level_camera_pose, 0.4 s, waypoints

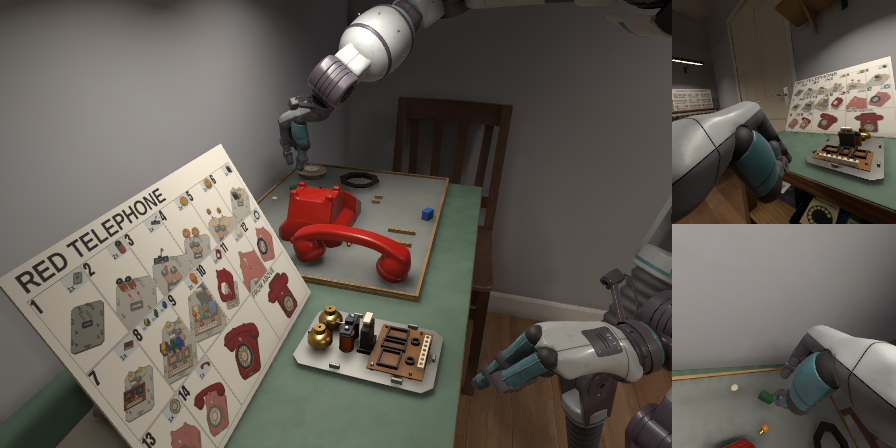R -99 406 1174, -5 100 6, -58 -7 81, 10, tips 21 36 153, 23 79 155, 8 54 93. L 199 458 469, -70 70 14, 66 57 50, 0, tips 29 -54 100, 26 -59 153, 8 -54 93. Base. Camera 503, 0 44 90, 100 -1 0
R475602544495600506442493581010t500500500i500500500m500500500 L550614367430570514566557550000t500500500i500500500m500500500 B500500500

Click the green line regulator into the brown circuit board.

R475617544496600506443493582010t500501500i500499500 L550614367430570514566557549000t500498500i499499500
